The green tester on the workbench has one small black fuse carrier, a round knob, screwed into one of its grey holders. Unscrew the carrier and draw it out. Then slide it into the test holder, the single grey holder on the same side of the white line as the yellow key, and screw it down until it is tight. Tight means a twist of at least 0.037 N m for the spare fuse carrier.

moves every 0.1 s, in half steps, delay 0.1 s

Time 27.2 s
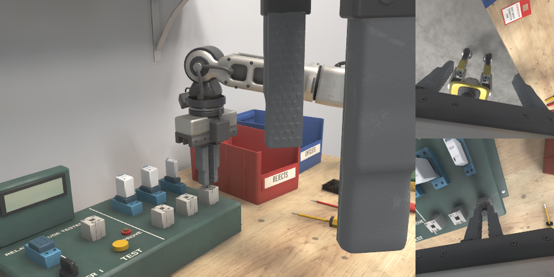C515 R494574454499600500574500568012e561530428 L509516301500600500491500600110e537474235

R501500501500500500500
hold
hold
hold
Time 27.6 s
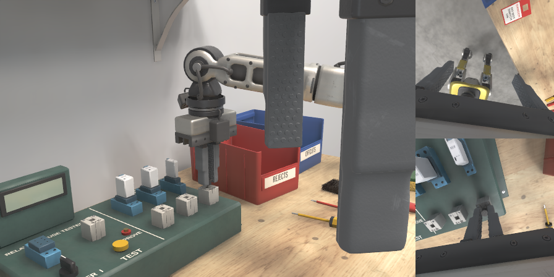C515 R495574454500600500573500568012e561530428 L509516301500600500491500600110e537474235

R500490500
R500480500
R499472499
R499468499
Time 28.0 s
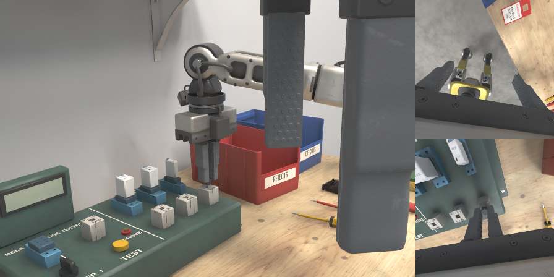C515 R495572454500600500573500568011e561530428 L509516301500600500491500600110e537474235

R492466494
R481468485500500500508
R458472471
R440474458
